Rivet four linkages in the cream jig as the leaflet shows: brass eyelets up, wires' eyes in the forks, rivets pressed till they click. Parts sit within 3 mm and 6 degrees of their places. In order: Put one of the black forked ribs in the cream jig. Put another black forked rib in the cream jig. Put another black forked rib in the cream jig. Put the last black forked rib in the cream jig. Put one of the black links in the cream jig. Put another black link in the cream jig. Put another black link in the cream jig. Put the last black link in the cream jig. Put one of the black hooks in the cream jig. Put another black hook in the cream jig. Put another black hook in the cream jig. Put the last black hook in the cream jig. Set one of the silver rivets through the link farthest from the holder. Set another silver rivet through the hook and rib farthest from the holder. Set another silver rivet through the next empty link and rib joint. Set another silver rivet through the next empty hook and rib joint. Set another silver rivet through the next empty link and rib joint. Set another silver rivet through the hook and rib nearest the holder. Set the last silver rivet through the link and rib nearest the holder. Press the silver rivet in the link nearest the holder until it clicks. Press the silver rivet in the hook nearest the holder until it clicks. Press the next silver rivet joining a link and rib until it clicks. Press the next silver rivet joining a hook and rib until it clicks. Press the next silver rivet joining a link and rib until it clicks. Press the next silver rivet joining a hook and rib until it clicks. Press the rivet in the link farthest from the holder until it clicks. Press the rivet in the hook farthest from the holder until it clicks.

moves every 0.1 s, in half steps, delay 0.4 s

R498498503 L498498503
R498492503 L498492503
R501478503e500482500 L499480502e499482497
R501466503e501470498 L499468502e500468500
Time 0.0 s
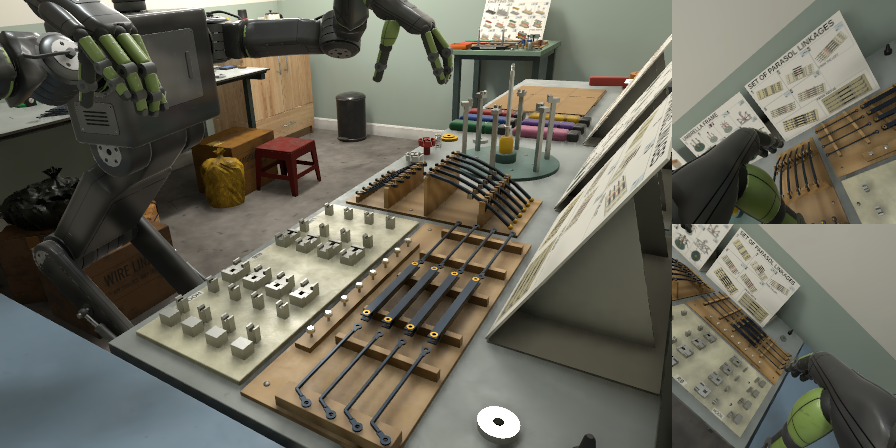C525 R432527405500600501591500459096t515488623i521606624m504606625r487607622l472604602e341511405 L528537481500600500409500541096t515512623i521394624m504394625r487393622l472396602e498525558

R501468503e501472498 L501468503e500468500
R500480504e501486498 L500482504e500482500
Re500494500
hold
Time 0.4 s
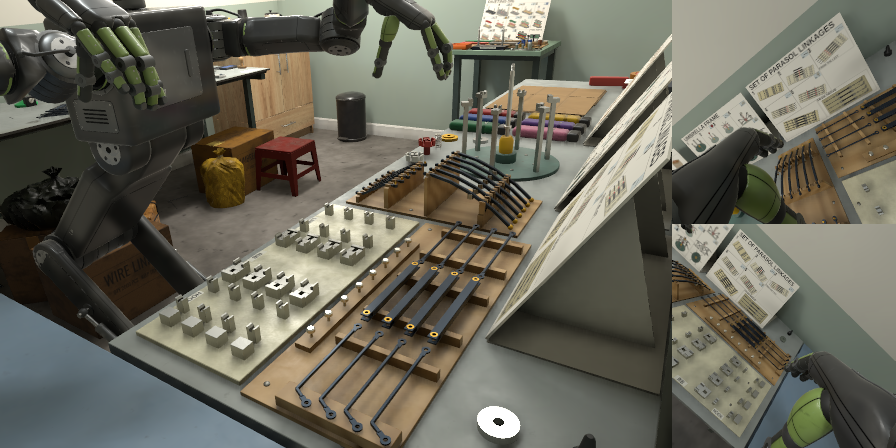C525 R432524405500600501591500459096t515488623i521606624m504606625r487607622l472604602e341509405 L528534481500600500409500541096t515512623i521394624m504394625r487393622l472396602e498524558

hold
R499498502
B503495495
B509484481
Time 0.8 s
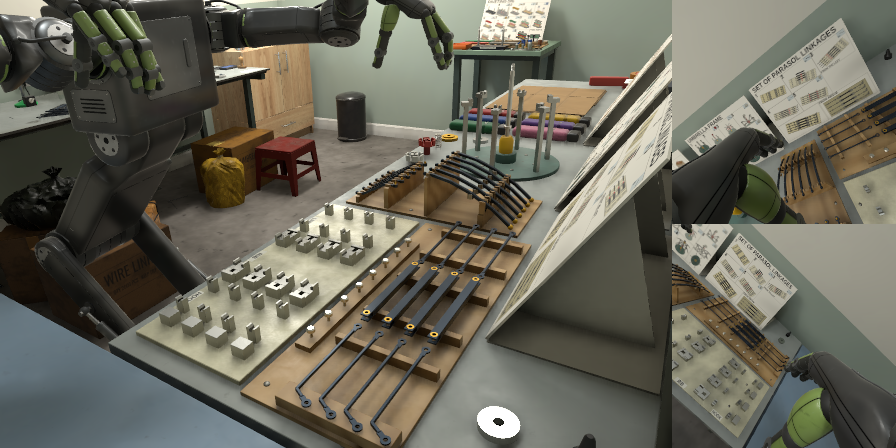C525 R432521405500600501591500459096t515488623i521606624m504606625r487607622l472604602e341505405 L528531481500600500409500541096t515512623i521394624m504394625r487393622l472396602e498519559

B516471466
B521462457
B522461457
B517470466
B509485481
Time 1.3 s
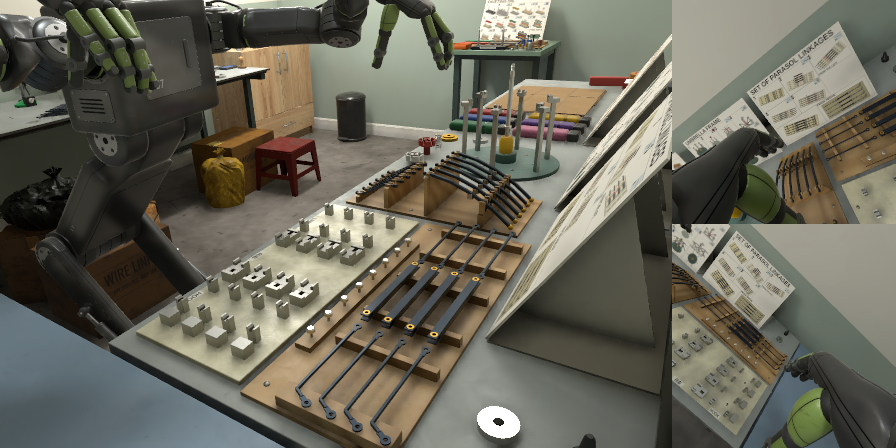C525 R430520402500600500590500457096t515488623i521606624m504606625r487607622l472604602e339505403 L528531476500600499410501543096t515512623i521394624m504394625r487393622l472396602e499519553

hold
hold
hold
hold
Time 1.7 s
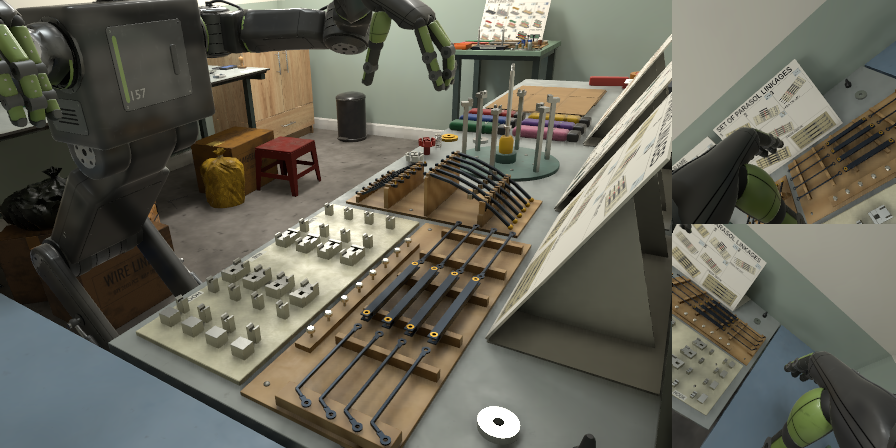C525 R415522376501600502584501446096t515488623i521606624m504606625r487607622l472604602e325505392 L521532438500600501416500554096t515512623i521394624m504394625r487393622l472396602e502519521

hold
hold
hold
hold
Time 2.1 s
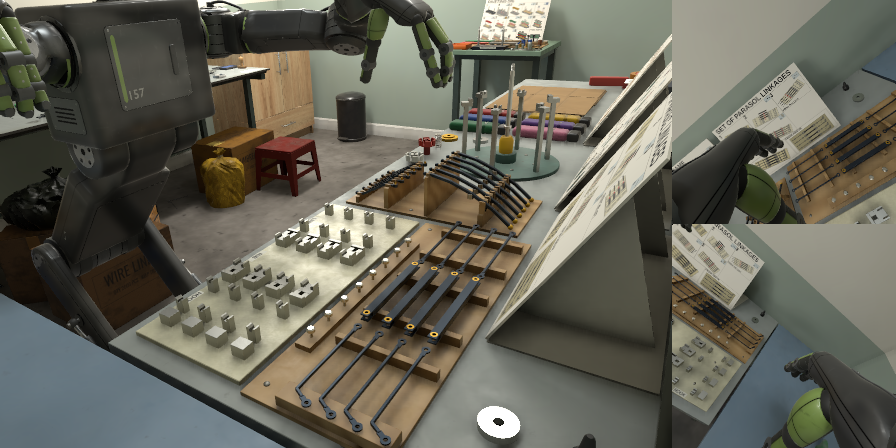C525 R414520380500600500584499445096t515488623i521606624m504606625r487607622l472604602e324504393 L521531441500600499416501554096t515512623i521394624m504394625r487393622l472396602e503519521

hold
hold
hold
Li501500500r500513502l500503502
